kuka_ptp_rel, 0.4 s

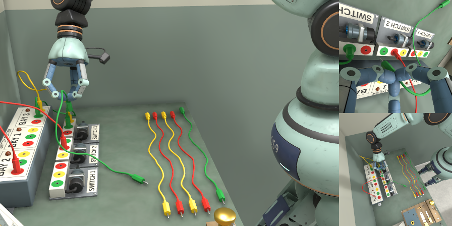R joints 23 45 74 36 66 -119, 565 -117 124, 8 49 -87, 19 85 50, 1, tips 0 -9 130, 8 2 133, -8 2 133. Torso joints 273. Base. Camera 455 749 483, -14 -90 -42, -99 15 0

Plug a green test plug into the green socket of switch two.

PTP_REL {A1 -0.88, A2 3.72, A3 1.25, A4 5.41, A5 -2.31, A6 -4.08}
GRIP(0.0)
